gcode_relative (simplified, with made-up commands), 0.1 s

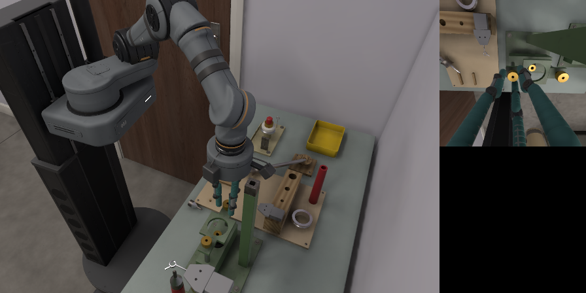R 494 -100 142, 0 -1 -100, 64 -77 0, 31. Base. Camera 654 -574 805, -26 68 -68, 93 36 0

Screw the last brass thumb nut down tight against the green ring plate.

G91 G1 X0.0 Y0.0 Z0.0 A0.0 B0.0 C11.0 S31.5
